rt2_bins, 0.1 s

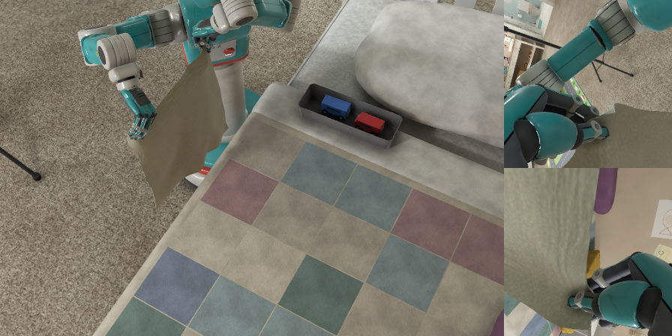R 501 -235 313, 43 -43 -79, 71 70 0, 0, tips 10 29 83, 15 35 84, 3 31 83, -9 28 80, -18 30 72. L 327 -58 318, 12 -13 -98, 71 70 -1, 0, tips 12 -30 83, 15 -35 82, 4 -31 83, -7 -28 37, -15 -27 34. Camera 1257 -161 1308, -52 10 -85, 26 97 -5

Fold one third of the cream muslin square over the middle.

0 128 128 128 128 128 128 255 128 128 128 128 128 128 128 128 128 128 128 128 128 128 128 128 128 128 128 128 128 255 128 128 128 128 128 128 128 128 128 128 128 128 128 128 128
